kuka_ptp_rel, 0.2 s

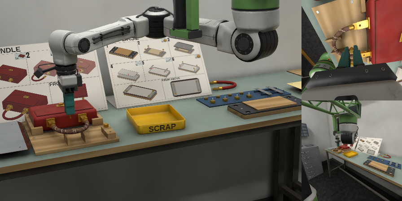R joints -14 96 -95 92 96 -85 -151, 688 472 88, 1 0 -100, 97 -23 0, 14. Torso joints 294. Base. Camera -758 1048 563, 82 -50 -28, -53 -85 -4

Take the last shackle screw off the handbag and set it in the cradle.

PTP_REL {A1 4.80, A2 0.78, A3 0.46, A4 11.74, A5 -0.38, A6 0.89, A7 6.61}
GRIP(0.0)
